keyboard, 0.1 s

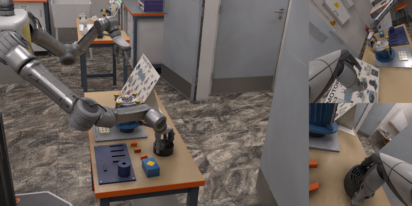R 71 933 1483, 1 100 3, 46 -3 89, 95, tips 9 -8 134, 25 102 135, 6 105 135, -11 103 131. L -162 656 1907, 0 100 -1, -78 0 63, 26, tips 14 -22 134, 16 -80 135, 7 -47 80, -11 -43 71. Base. Camera 963, 2 43 90, 100 -4 0

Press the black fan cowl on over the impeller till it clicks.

R> r7 x15 L> x1
